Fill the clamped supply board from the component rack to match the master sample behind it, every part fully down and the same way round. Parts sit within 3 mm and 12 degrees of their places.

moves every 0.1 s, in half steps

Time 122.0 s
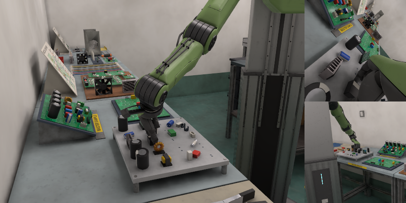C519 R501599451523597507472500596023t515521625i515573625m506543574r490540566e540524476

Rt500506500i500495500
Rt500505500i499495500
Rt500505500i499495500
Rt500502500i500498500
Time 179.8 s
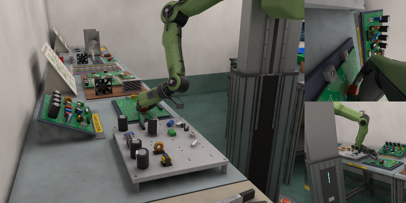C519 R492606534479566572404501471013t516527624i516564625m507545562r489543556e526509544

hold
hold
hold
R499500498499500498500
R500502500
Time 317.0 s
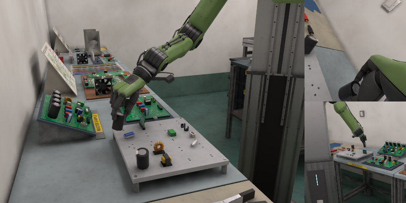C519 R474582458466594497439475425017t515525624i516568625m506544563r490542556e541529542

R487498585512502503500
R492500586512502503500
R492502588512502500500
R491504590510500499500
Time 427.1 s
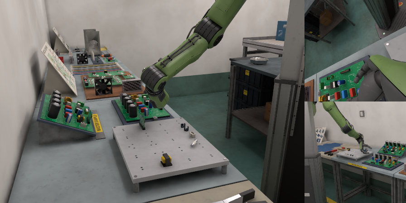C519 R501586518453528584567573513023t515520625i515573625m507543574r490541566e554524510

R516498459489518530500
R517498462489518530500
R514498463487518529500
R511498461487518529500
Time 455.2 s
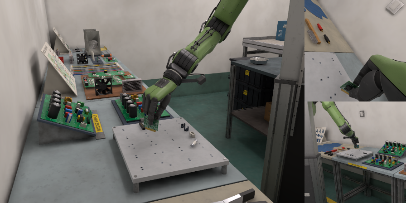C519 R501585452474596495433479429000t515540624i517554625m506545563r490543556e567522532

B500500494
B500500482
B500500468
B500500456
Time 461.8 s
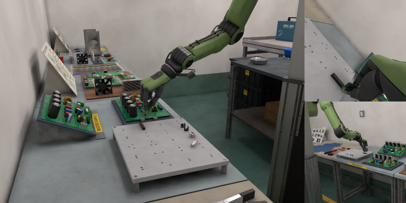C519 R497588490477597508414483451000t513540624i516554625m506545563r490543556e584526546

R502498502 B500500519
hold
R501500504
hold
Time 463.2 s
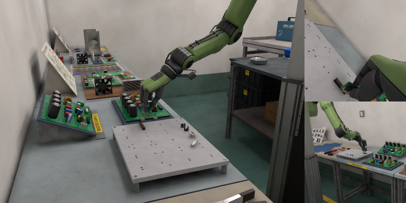C519 R497588488476597507415483449000t514540624i516554625m506545563r490543556e582525544

hold
hold
hold
hold
hold
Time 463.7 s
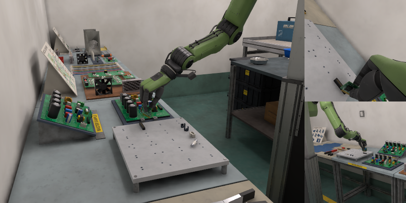C519 R497588488476597507415483449000t515540624i516554625m506545563r490543556e582525544

hold
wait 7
Rt507526488
hold
hold
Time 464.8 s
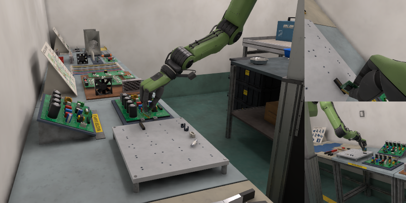C519 R497588488476597507415483449000t516540624i516554625m506545563r490543556e582525544

hold
hold
hold
hold
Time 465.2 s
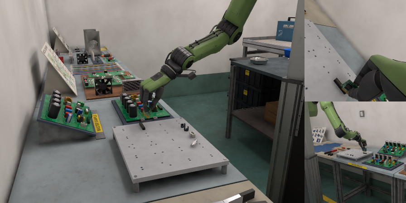C519 R497588488476597507415483449000t517540624i516554625m506545563r490543556e582525544

hold
hold
hold
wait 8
Rt503526488
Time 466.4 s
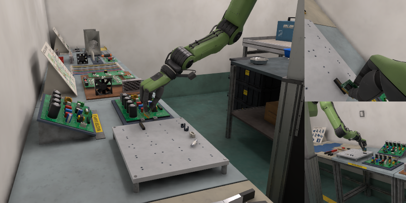C519 R497588488476597507415483449000t517540624i516554625m506545563r490543556e582525544

hold
hold
Rt503524489i505475487
Rt503521491i504478489
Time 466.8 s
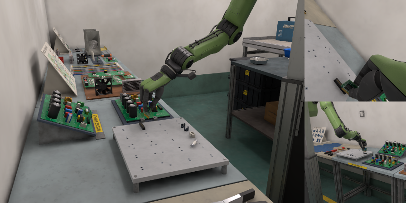C519 R497588488476597507415483449000t516540624i516554625m506545563r490543556e582525544

Rt503519493i504480491
Rt502517494i503481492
Rt502516494i503483493
Rt502516494
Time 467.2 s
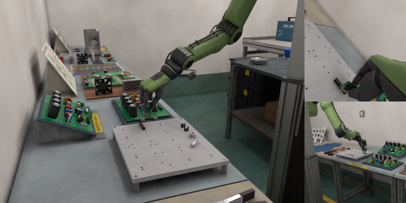C519 R497588488476597507415483449000t516539624i522554626m506545563r490543556e582525544

Rt502515495
hold
Rt505514495i495484492
Rt507514495
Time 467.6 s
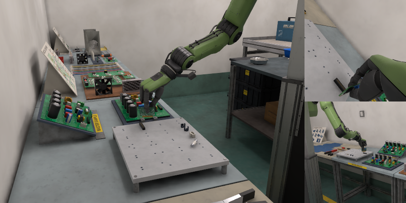C519 R497588488476597507415483449000t514540624i524552625m506545563r490543556e582525544

Ri495485493
Rt508513495
Ri497485493
Ri501487494
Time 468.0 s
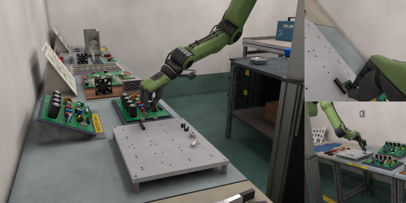C519 R497588488476597507415483449000t518538625i516553625m506545563r490543556e582525544

Ri502488495
hold
Rt501515494
hold
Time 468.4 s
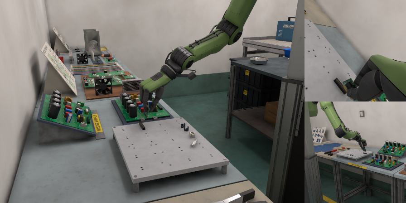C519 R497588488476597507415483449000t520538624i516554625m506545563r490543556e582525544

hold
hold
hold
Rt500515495
hold
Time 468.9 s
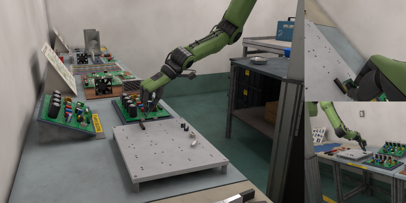C519 R497588488476597507415483449000t519538624i516554625m506545563r490543556e582525544

hold
hold
hold
hold
hold
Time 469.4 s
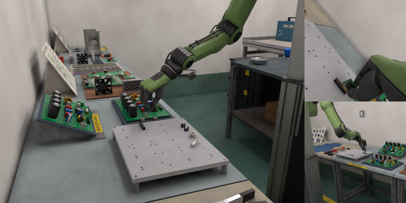C519 R497588488476597507415483449000t518538624i516554625m506545563r490543556e582525544

Rt500514495
hold
hold
hold
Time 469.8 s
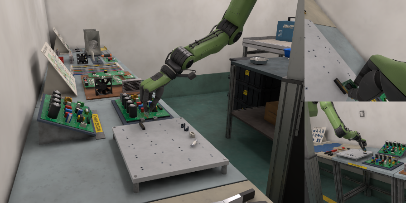C519 R497588488476597507415483449000t517539624i516554625m506545563r490543556e582525544

hold
hold
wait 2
Rt500514495i503486495
hold
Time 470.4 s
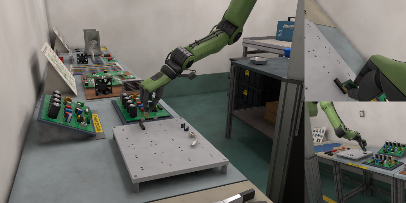C519 R497588488476597507415483449000t517539624i517554626m506545563r490543556e582525544

hold
hold
hold
hold
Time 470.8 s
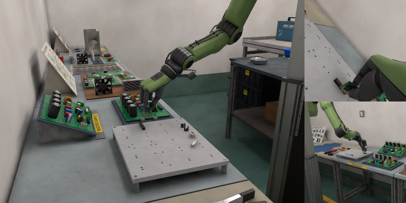C519 R497588488476597507415483449000t515539624i519554626m506545563r490543556e582525544

hold
hold
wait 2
Rt503514495i500485494
hold
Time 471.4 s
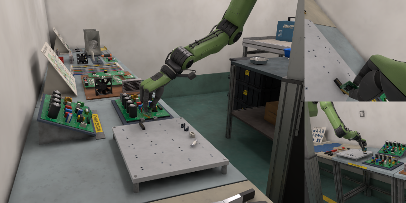C519 R497588488476597507415483449000t515539624i516554626m506545563r490543556e582525544

hold
hold
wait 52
B500500494
B500500482
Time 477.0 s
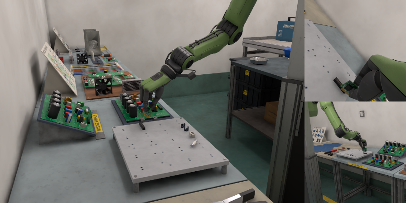C519 R497588489477597508415483450000t515539624i516554626m506545563r490543556e582525545

B500500468
R502500502 B500500457
R502500504 B500500447
B500500438
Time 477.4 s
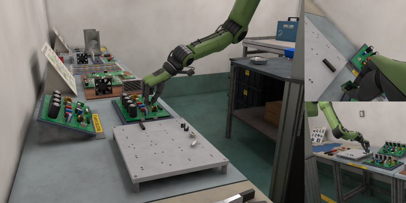C519 R499588508478597511409483462000t515539624i516554626m506545563r490543556e590525551

B500500430
B500500424
R500498502 B500500421
B500500419
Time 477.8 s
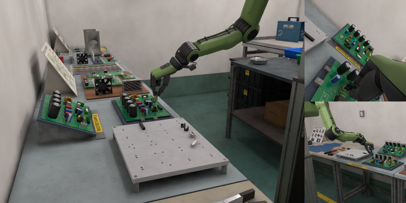C519 R508588539481597515403483483000t515539624i516554626m506545563r490543556e605525561

B500500419
B500500421
B500500426
B500500432
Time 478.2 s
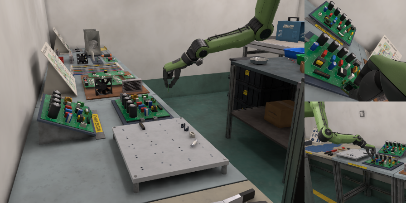C519 R523588568484597519402483505000t515539624i516554626m506545563r490543556e623525568

B500500439
R499500498 B500500449
B500500460
B500500472
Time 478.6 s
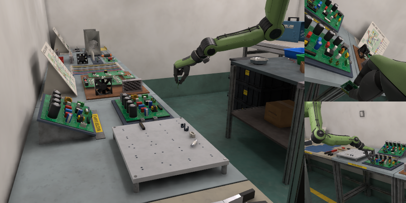C519 R536588583487597521403483518000t515539624i516554626m506545563r490543556e636525569

R497500499 B500500484
R496500498
hold
hold
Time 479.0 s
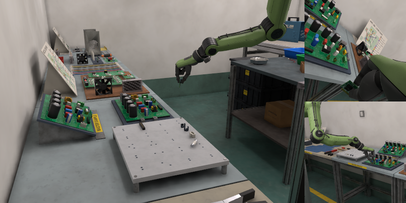C519 R537588585488597521404483520000t516539624i516554626m506545563r490543556e638525569

hold
hold
hold
B500500508
B500500524
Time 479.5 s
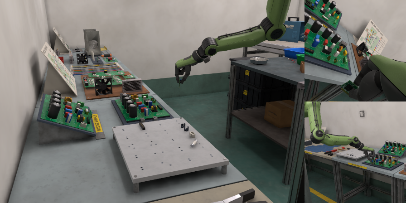C519 R536588584487597521403483519000t516539624i516554626m506545563r490543556e638525569

R499500498 B500500542
R496500498 B500500557
B500500565
R498500496 B500500567
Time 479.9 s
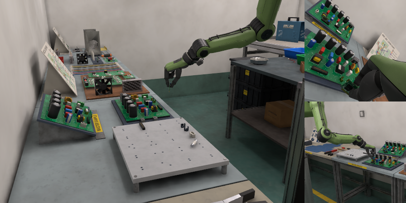C519 R521588565484597519401483502000t516539624i516554626m506545563r490543556e625525567

B500500563
B500500553
B500500538
R503498501 B500500519
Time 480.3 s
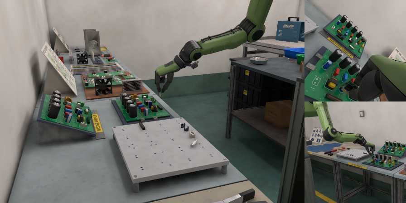C519 R511588547482597516402483489000t516539624i516554626m506545563r490543556e612526563

R503500503
hold
hold
hold
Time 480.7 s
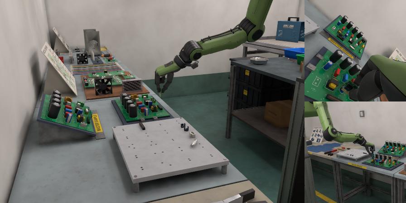C519 R511588547482597516402483489000t516539624i516554626m506545563r490543556e612525564

hold
R499504498502498499500
R499510498502496501500
R499516496502494501500
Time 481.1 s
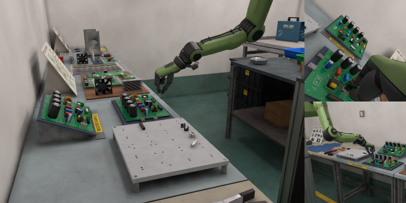C519 R511590547481597517402483487000t516539624i516554626m506545563r490543556e612526563

R499520496504492501500
R501522496504492501500
R501522498504492501500
R499520498505492503500
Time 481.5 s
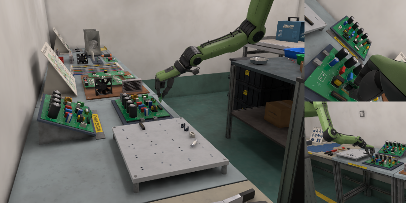C519 R511594546479596519403483481000t516539624i516554626m506545563r490543556e612527561

R499520498505492503500
R499520498504494501500
R501518498502494501500
R502512499502496501500
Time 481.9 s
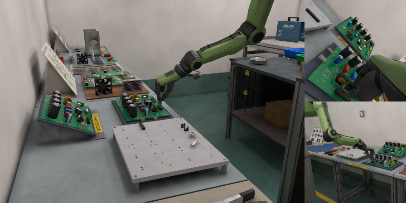C519 R511598546477595521405482476000t516539624i516554626m506545563r490543556e611528558

R502508499
hold
R500502500500498500500
hold
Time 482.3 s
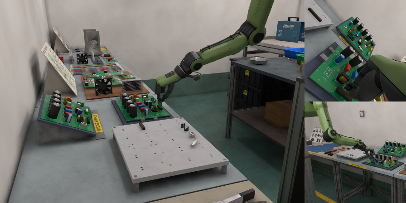C519 R511599546477595521405482475000t516539624i516554626m506545563r490543556e611528558

hold
R500500500500500500500
R500502500
R500504500
R500504500
R500504500
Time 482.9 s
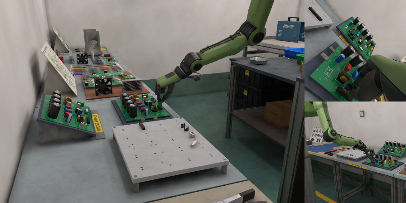C519 R511599546477595521405482474000t516539624i516554626m506545563r490543556e611528558

R500504500
R500504500
R500504500
hold
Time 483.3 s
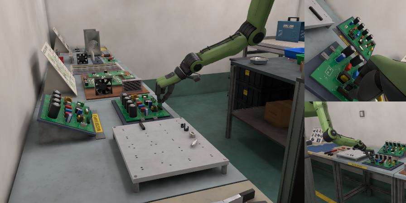C519 R511600546476595521405482474000t515539624i516554626m506545563r490543556e611529557

R500504500
R500500500
hold
hold
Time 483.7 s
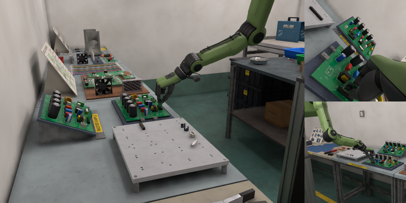C519 R511600546477595521405482474000t515539624i516554626m506545563r490543556e611529557

hold
hold
hold
R499500498
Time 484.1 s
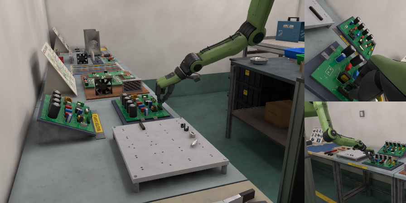C519 R511600546477595521405482474000t515539624i516554626m506545563r490543556e611529557

hold
R499500496
hold
hold
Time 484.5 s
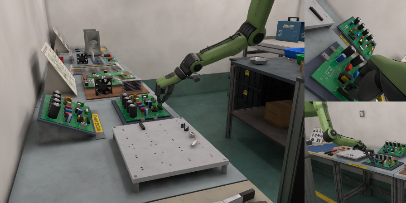C519 R511600546477595521405482474000t515539624i516554626m506545563r490543556e611529557

hold
R500502500
R500504500t504513496
R500506500
R500508500498500501500
hold
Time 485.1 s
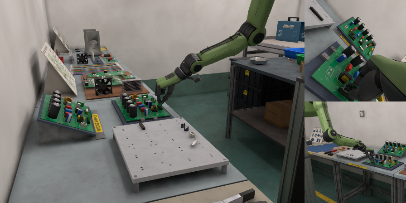C519 R511601546476595521405482474000t516538624i516554626m506545563r490543556e611529557

R498500501500500500500
hold
hold
R500502500
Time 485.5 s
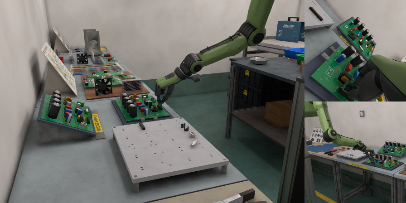C519 R511600546476595521405482474000t516538625i516553626m506545563r490543556e611529557

hold
hold
R500500500
R502498499
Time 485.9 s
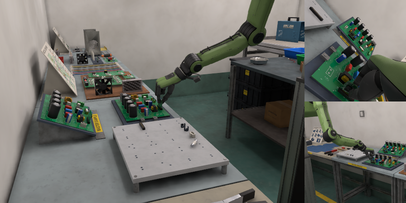C519 R511600546476595521405482474000t516538625i516553626m506545563r490543556e611529557

hold
Rt503515495
R501498498
hold
